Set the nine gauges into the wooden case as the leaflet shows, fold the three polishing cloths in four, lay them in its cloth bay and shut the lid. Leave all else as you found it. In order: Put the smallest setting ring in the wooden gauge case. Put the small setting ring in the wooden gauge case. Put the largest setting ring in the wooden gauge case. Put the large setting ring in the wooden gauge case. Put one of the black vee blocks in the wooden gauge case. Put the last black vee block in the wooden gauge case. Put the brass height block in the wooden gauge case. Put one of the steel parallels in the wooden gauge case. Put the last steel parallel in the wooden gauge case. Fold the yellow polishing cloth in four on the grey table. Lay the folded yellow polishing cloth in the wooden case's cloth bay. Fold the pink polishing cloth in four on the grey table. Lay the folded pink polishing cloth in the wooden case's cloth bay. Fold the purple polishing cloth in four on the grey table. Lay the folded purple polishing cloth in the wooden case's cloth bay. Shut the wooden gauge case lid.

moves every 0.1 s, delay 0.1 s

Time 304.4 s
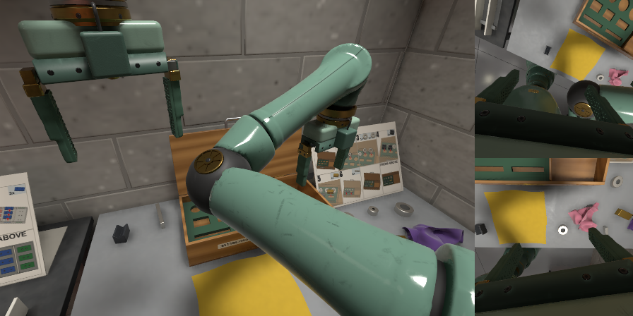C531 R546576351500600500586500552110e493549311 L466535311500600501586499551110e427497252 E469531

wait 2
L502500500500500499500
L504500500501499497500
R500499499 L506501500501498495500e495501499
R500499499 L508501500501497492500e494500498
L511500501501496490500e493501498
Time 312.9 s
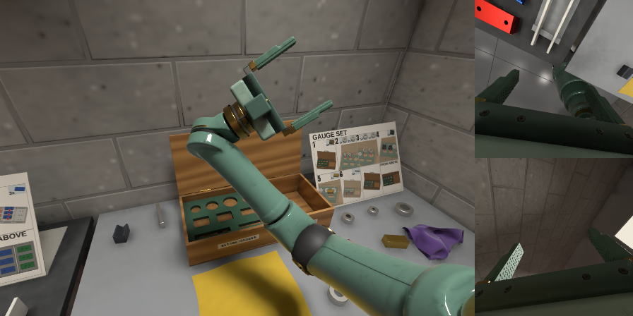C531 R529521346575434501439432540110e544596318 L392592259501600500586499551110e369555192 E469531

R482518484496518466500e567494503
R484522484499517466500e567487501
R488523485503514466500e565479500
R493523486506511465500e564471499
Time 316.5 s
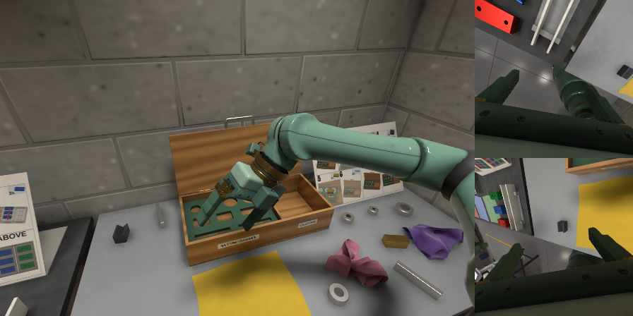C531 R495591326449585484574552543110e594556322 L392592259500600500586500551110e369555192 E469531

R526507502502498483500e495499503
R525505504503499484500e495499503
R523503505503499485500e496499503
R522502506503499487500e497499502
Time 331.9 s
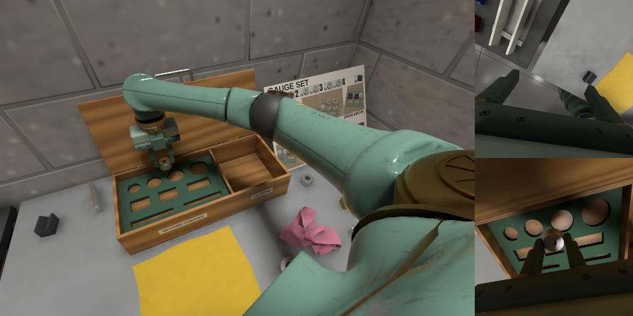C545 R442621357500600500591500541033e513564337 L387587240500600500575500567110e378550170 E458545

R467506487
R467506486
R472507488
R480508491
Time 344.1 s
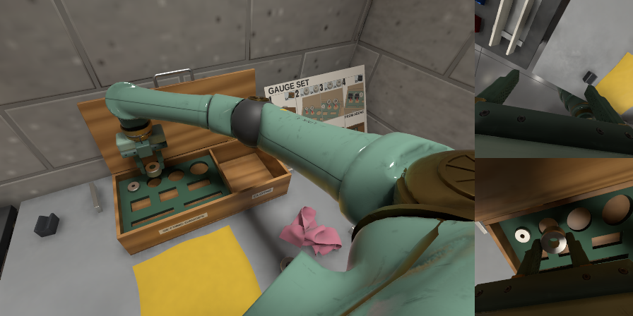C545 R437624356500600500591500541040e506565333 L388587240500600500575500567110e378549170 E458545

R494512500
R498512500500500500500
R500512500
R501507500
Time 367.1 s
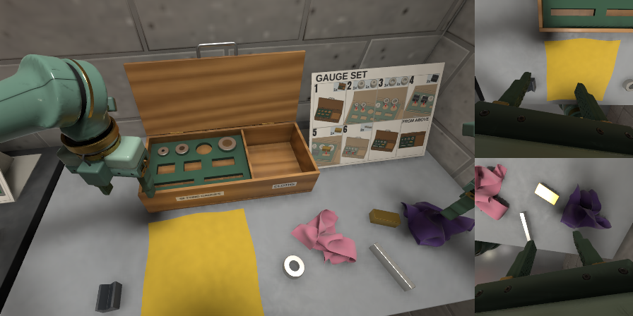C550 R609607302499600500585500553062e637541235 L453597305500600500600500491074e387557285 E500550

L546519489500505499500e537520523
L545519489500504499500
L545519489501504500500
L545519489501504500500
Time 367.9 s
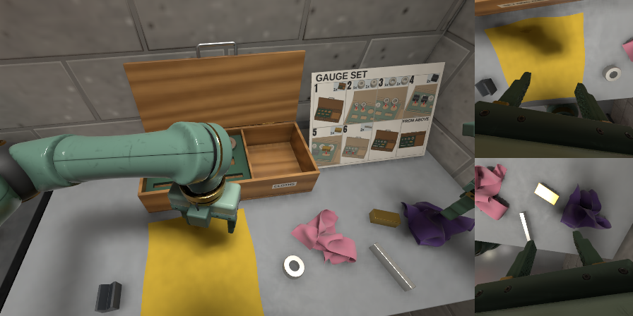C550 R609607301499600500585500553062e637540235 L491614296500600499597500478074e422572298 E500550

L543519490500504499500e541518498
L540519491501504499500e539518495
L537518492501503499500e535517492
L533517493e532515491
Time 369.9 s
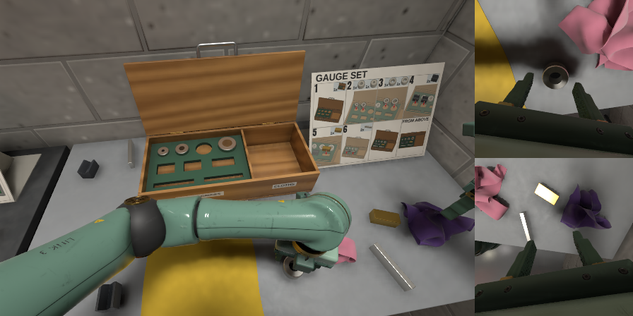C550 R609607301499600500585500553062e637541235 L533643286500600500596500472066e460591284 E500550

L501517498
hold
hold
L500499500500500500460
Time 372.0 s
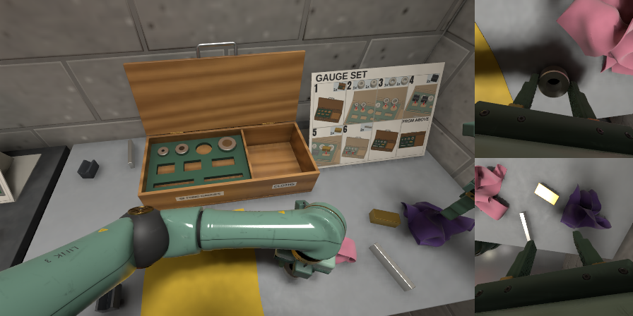C550 R609607301499600500585500553062e637540235 L533647285500600499596500472049e460592283 E500550

L495477506
L494471507
L494470508
L492471510
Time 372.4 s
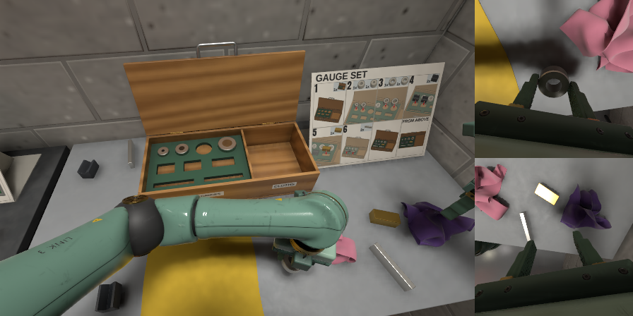C550 R609607301499600500585500553062e637541235 L531637288501600500596499472049e458588288 E500550

L489473514e491487512
L483475520500497500500
L478477527500494500500
L474479532500492500500
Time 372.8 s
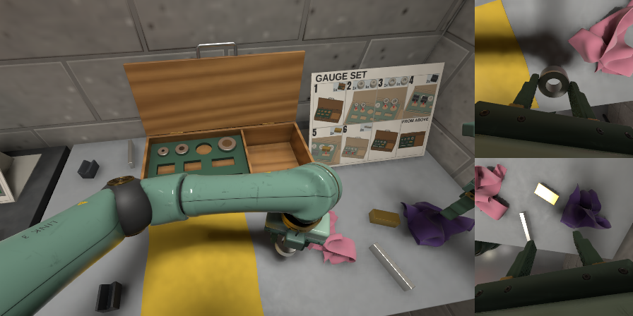C550 R609607302499600500585500553062e637541235 L525627296501600500597499476049e452582293 E500550

L471480536500492501500
L471481536500492501500
L470480537500492500500e476487509
L470482537500492500500
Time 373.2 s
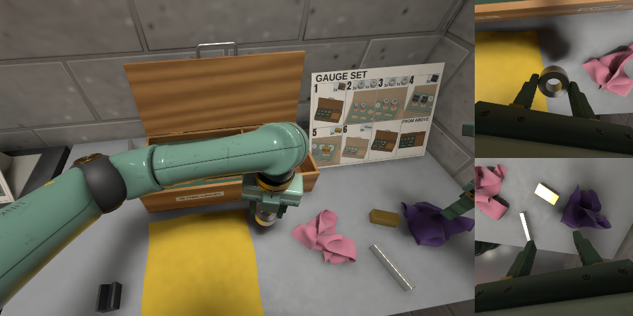C550 R609607302499600500585501553062e637541235 L513619312501600499599499487049e442576299 E500550

L471485537500492500500
L471490539501493501500
L471494540501494500500
L471498540500494500500e489500500
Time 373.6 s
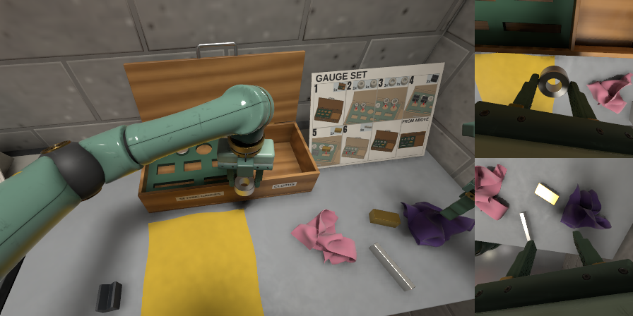C550 R609607301499600500585500553062e637541235 L501615328501600500600499497049e434571301 E500550

L472500540500494500500
L472502541501495501500
L472502541501495500500
L472501541501494500500
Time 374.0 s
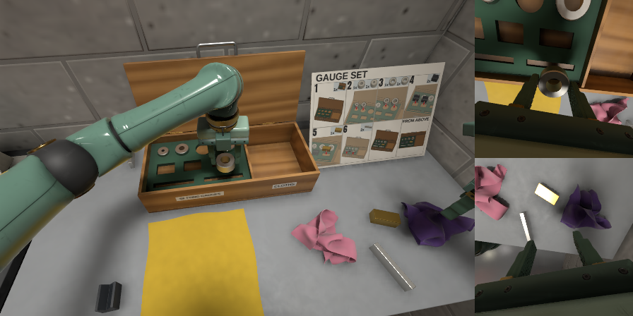C550 R609607301499600500585500553062e637540235 L489616345500600499600500505049e432571301 E500550

L472501541501494500500
L474502539501494500500
L478505534501495500500
L483507527
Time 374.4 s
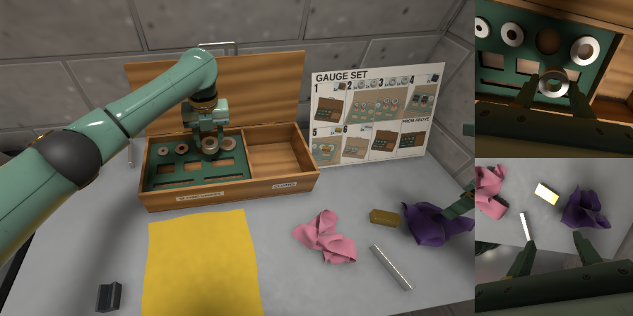C550 R609607301499600500585500553062e637540235 L478618361501600499599499514049e435567302 E500550

L487510521501499501500
L491513515
L494513510
L498508505
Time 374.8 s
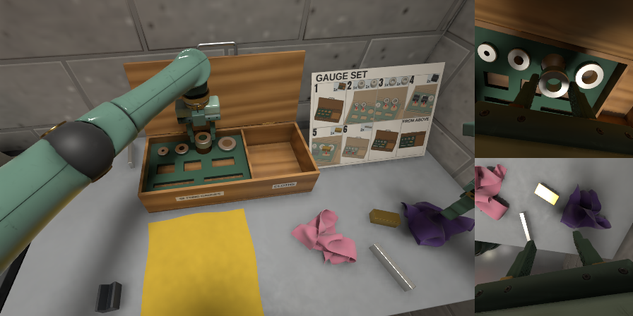C550 R609607301499600500585500553062e637540235 L474623368500600499599500515049e442564303 E500550

L499502502501500500500
L501499500
hold
hold
hold
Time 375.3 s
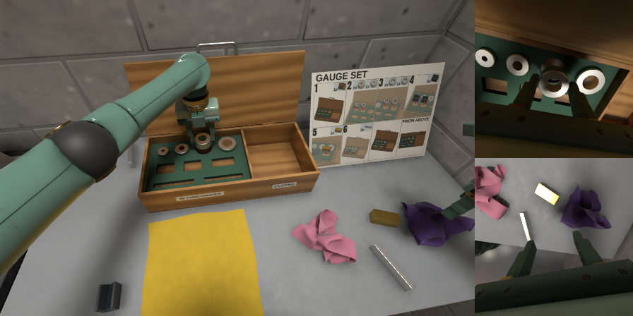C550 R609607301499600500585500553062e637540235 L474624368500600499599500515049e442564303 E500550

hold
L501499499
hold
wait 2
L498504502
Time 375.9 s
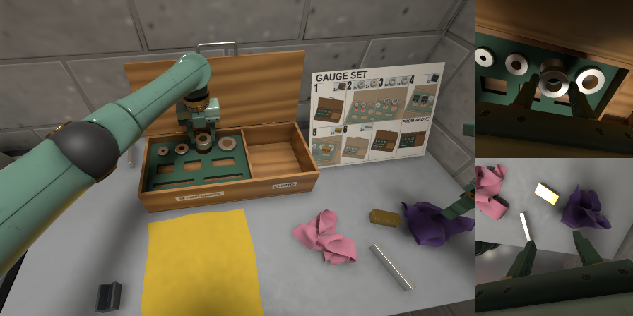C550 R609607301499600500585500553062e637540235 L474624368500600499599500515049e442564303 E500550

L497510503
L498511502
L499508501
L500505500
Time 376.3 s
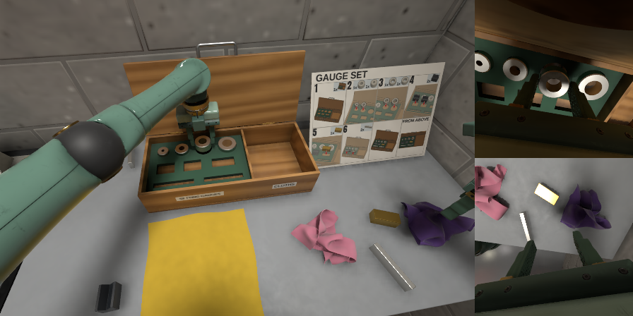C550 R609607301499600500585500553062e637540235 L473629369500600499599500515049e445564303 E500550

L500504500
L500505499
L500505500
L500504500
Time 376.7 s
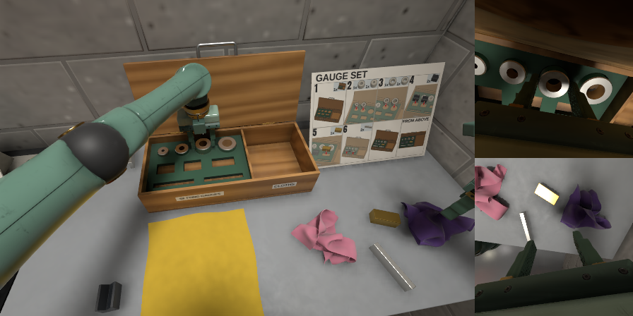C550 R609607301499600500585500553062e637540235 L473631369500600499599500515049e447565303 E500550

L500503500
L500502499
hold
hold
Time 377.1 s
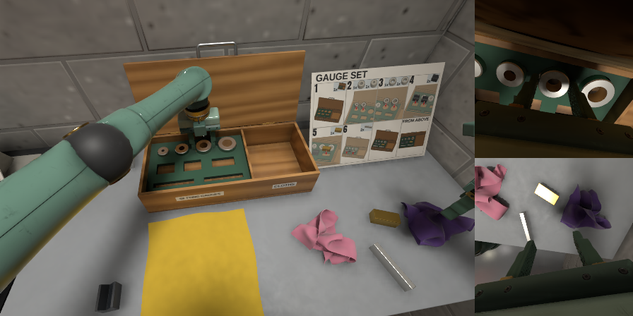C550 R609607301499600500585500553062e637540235 L473633369500600499599500515049e448565303 E500550

hold
hold
L500499500500500500515
L500499500500500500506
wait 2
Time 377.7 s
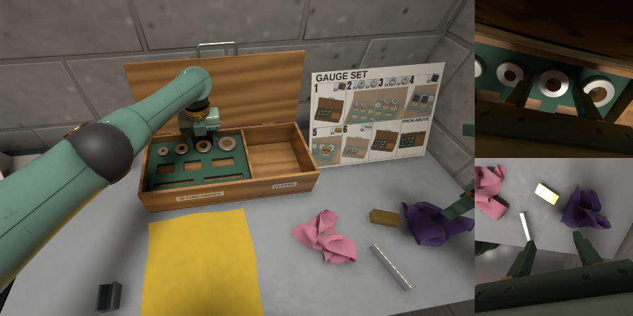C550 R609607301499600500585500553062e637540235 L473632369500600499599500515055e448564303 E500550

L499498499
L499488499
L500476499
L499468496
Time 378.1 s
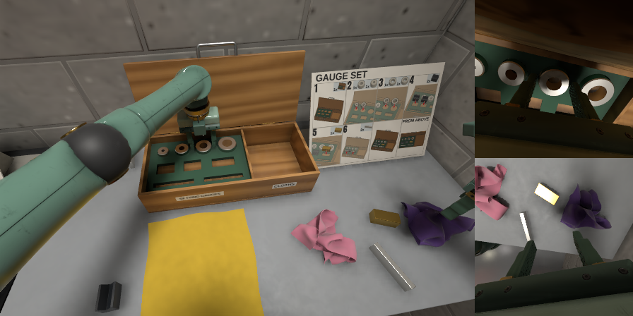C550 R609607301499600500585500553062e637540235 L473629369500600500599500515055e445564303 E500550

L498468492
L498479493
hold
L500499499
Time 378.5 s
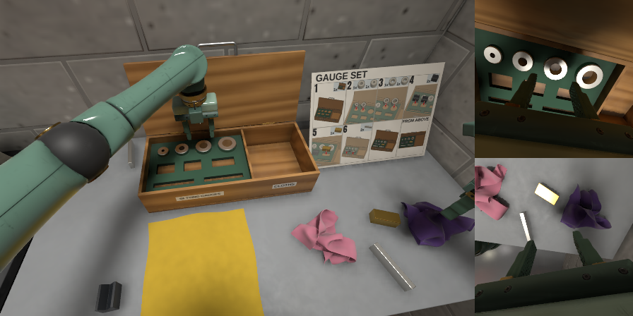C550 R609607301499600500585500553062e637541235 L473619367500600500599500515055e438565303 E500550

L500500499500500500500
hold
L499500499
L500499500
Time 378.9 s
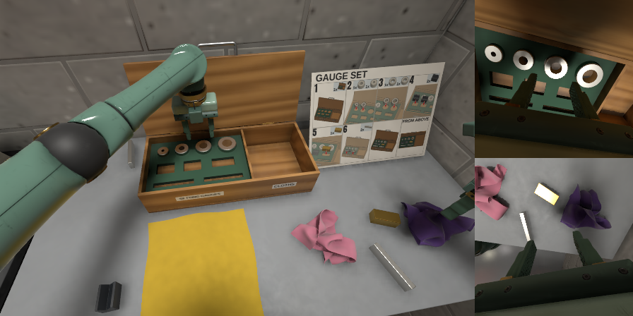C550 R609607301499600500585500553062e637540235 L473619367500600500599500515055e438565303 E500550

hold
L496499491500500500507
L487499475500499500500
L479499462
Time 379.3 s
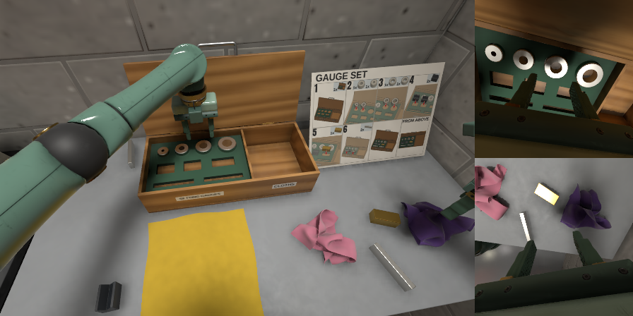C550 R609607301499600500585501553062e637540235 L471618365500600500599500515062e431568301 E500550

L477499458499499500500e449514483
L478499457
L479499457499499500500
L478499457
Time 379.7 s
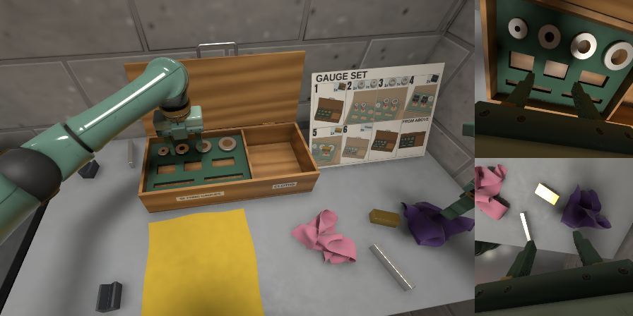C550 R609607302499600500585500553062e637541235 L463618349500600501599500516062e411574294 E500550

L477499457498499500500
L477499458498499500500
L478499458498499500500
L479500458e468499476
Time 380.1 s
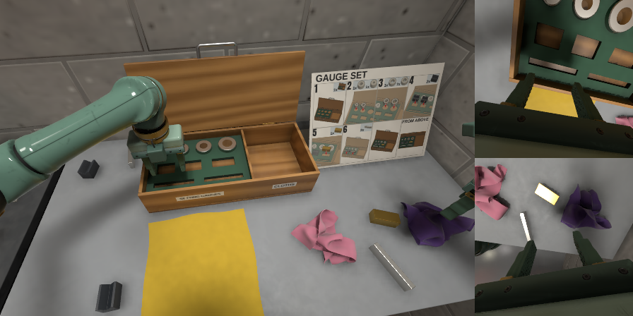C550 R609607302499600500585501553062e637541235 L453618332501600501598499518062e395573285 E500550

L479501458499499500500e470500474
L479504461499499500500e472499473
L479507462e474498471
L480511463e477499470
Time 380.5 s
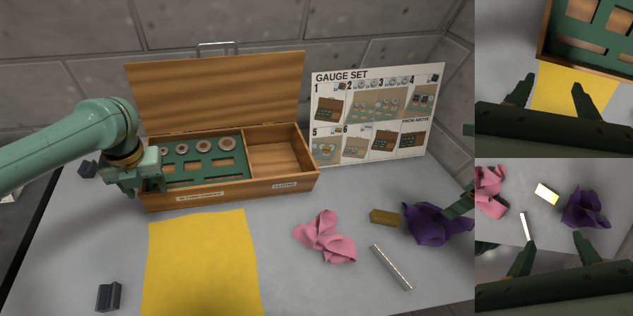C550 R609607301499600500585501553062e637540235 L445618316501600501598499519062e383572274 E500550

L481513464e478499469
L481514465e479498468
L481514466
L482515467
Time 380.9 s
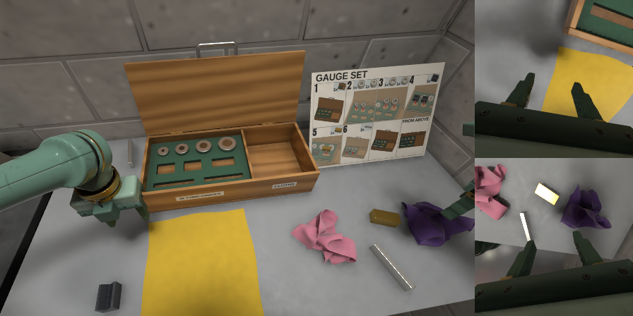C550 R609607301499600500585501553062e637540235 L437624301501600500598499519062e374571260 E500550

L484515468
L486516468
L490517469
L493518470
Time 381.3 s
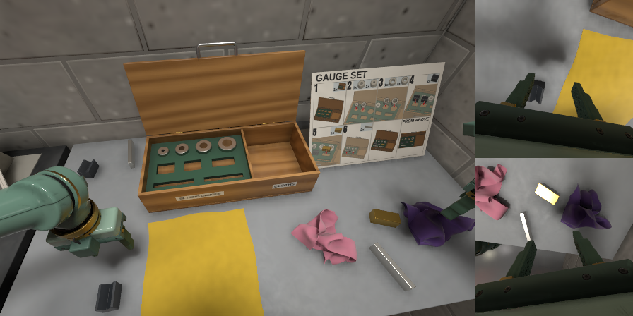C550 R609607301499600500585500553062e637540235 L430632286500600500598500519062e368568249 E500550

L496519471
L497515478
hold
hold
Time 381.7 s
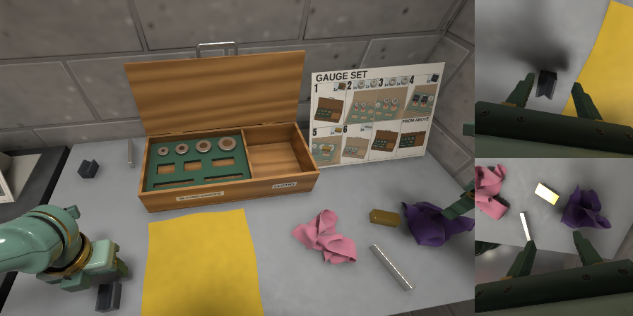C550 R609607301499600500585500553062e637540235 L428638278500600500598500519062e366566244 E500550

hold
hold
L500500499
L499500500
hold
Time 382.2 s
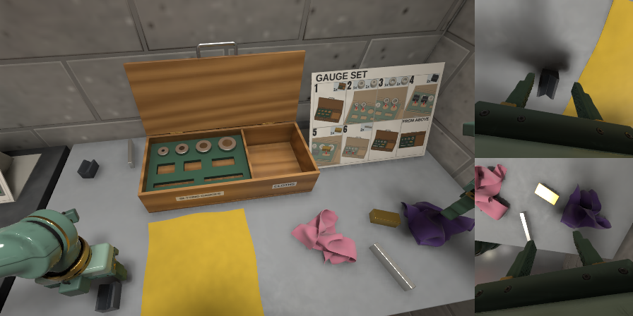C550 R609607301499600500585500553062e637540235 L428638278500600500598500519062e366566243 E500550

hold
L500500500
hold
L500502498
L500511489
L499520480500500500490
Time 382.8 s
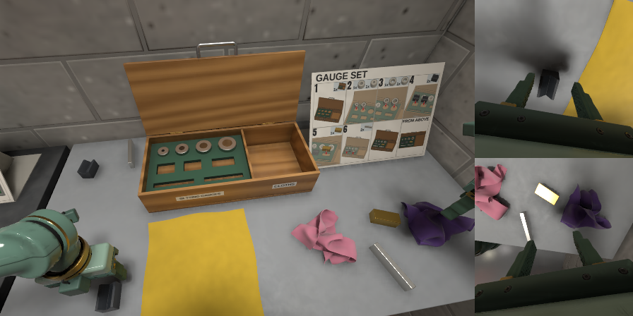C550 R609607301499600500585500553062e637540235 L428639277500600500598500519062e366567243 E500550

L499519483
L500513491
L501509497
L501508497
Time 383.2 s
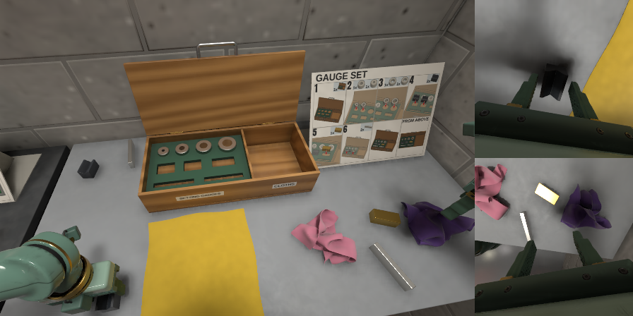C550 R609607301499600500585500553062e637540235 L428646272500600500598500519052e366568240 E500550

hold
L500501499
hold
L500500500500500500460
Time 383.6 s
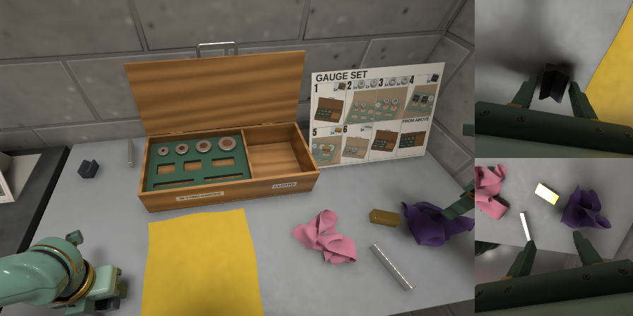C550 R609607301499600500585500553062e637540235 L428648271500600500598500519052e366569240 E500550

L500500500500500500460
L500500500500500500460
L500500500500500500490
L500500500500500500490
L500500500500500500490
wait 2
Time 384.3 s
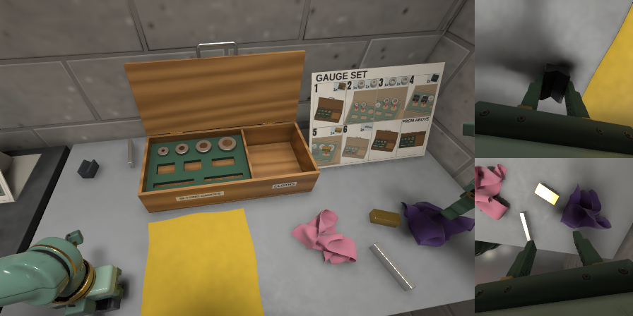C550 R609607301499600500585500553062e637540235 L428648271500600500598500519035e366569240 E500550

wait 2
L499490505
L499481511
L501475519500505500500
L505473525500511500500
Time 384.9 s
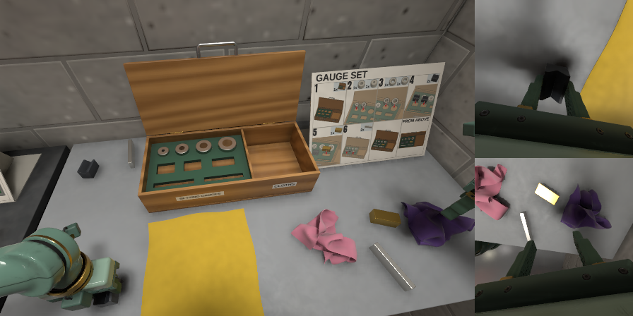C550 R609607301499600500585500553062e637540235 L428642275500600500599500516035e366567242 E500550

L506472530500514500500
L506474531500514500500
L507476530500514500500
L508477528501514500500
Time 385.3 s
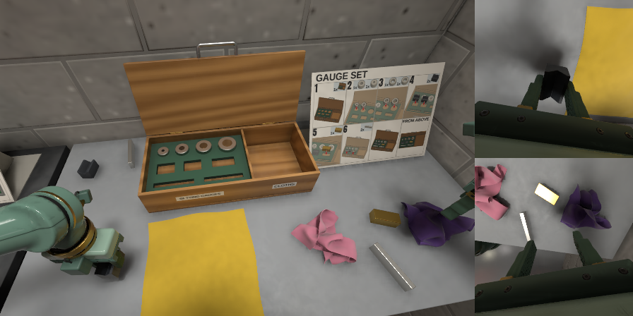C550 R609607301499600500585500553062e637540235 L431631288500600499600500496035e369569250 E500550

L509480527501516500500
L511483526501518500500
L512487525500519500500
L513488524500519500500
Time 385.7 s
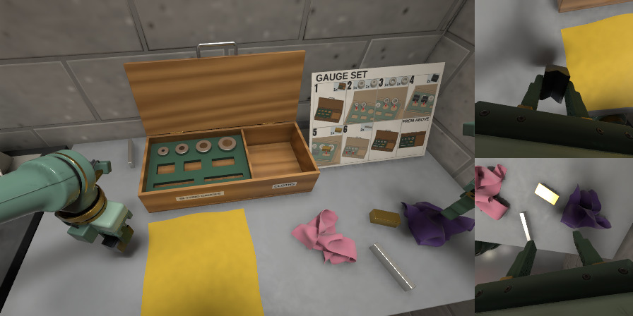C550 R609607301499600500585500553062e637540235 L435624298500600499596500471035e373571260 E500550

L513488524500519500500
L513488523501519499500
L513488523501519499500
L513488524501519500500
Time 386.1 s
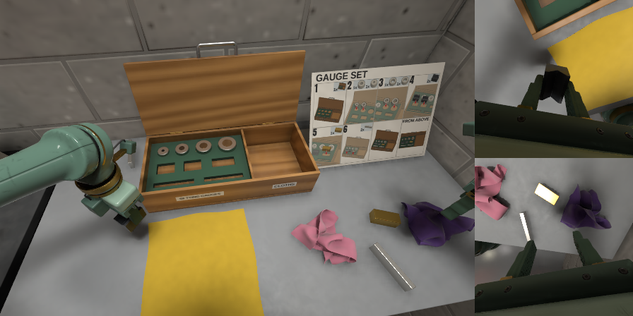C550 R609607301499600500585500553062e637540235 L441619310501600500582499443035e379572269 E500550

L514489525500519500500
L515491525500519500500
L515494526501518500500e522507519
L516496529501517500500
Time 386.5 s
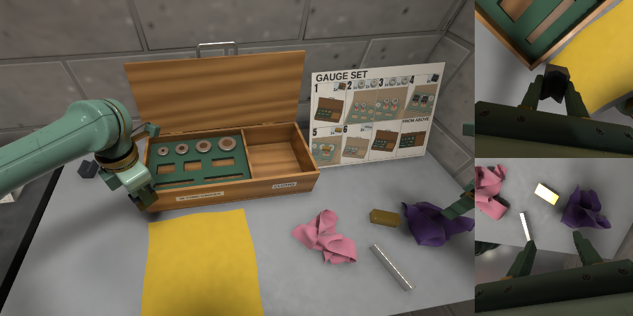C550 R609607301499600500585500553062e637541235 L447617321500600499564499423035e388574278 E500550

L517499530501516500500
L518500531501516500500
L518500532501516500500
L518500532501517500500
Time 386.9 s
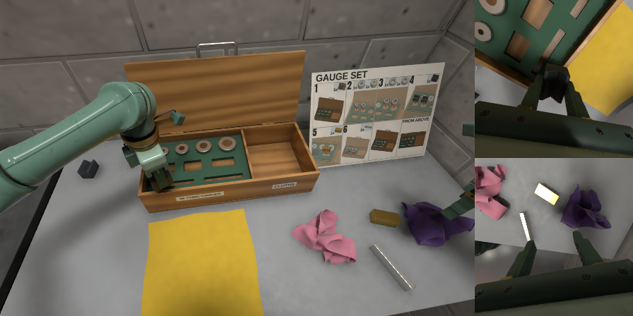C550 R609607301499600500585500553062e637540235 L454617332500600499546499411035e400576286 E500550

L517501531501517499500
L517501531501516499500e533506513
L516502529501516500500
L515505525501515500500
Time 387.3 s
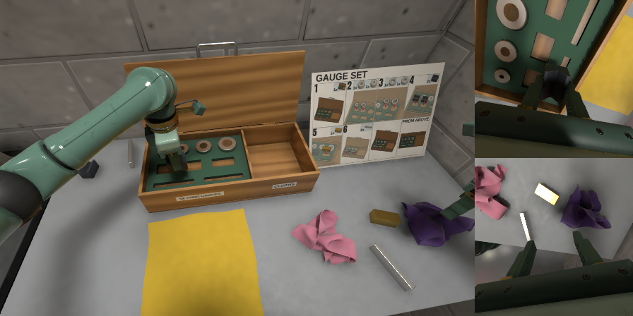C550 R609607301499600500585500553062e637541235 L461618345501600499523499403035e413578293 E500550

L512509520501510500500
L509512515
L506515510
L504515506
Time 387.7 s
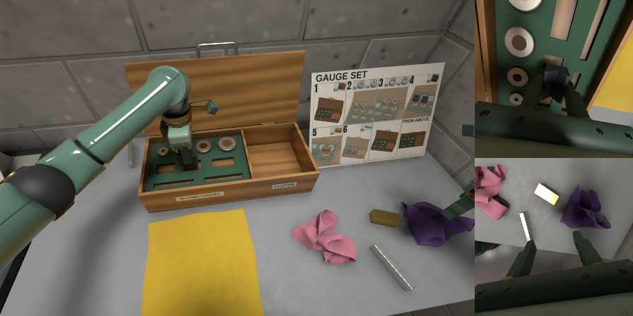C550 R609607301499600500585500553062e637541235 L466624352500600499514499401035e422580295 E500550

L502510503
hold
hold
L500498499
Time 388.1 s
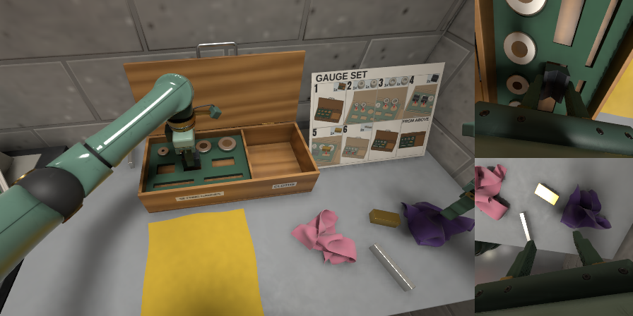C550 R609607301499600500585500553062e637541235 L466627353500600499514499401035e424581294 E500550

hold
hold
hold
L500498499
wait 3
L500499499
L499501499
L499503499501501500500
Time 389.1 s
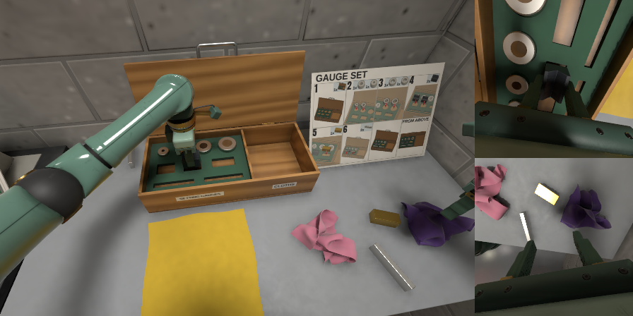C550 R609607301499600500585500553062e637541235 L466627352500600499514499401035e424581294 E500550

L500505499
L500506499
L500506499
L500505499
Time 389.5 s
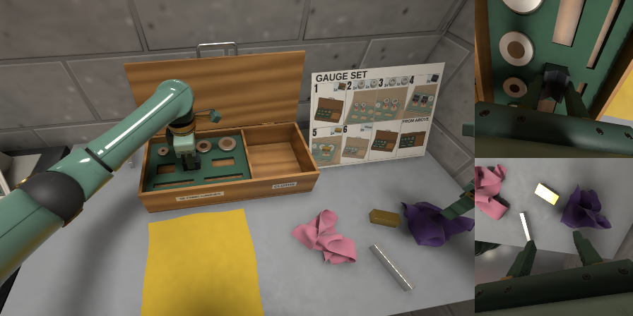C550 R609607301499600500585500553062e637541235 L466631352500600500514500401035e424582293 E500550

L500505499
L500503500
hold
hold
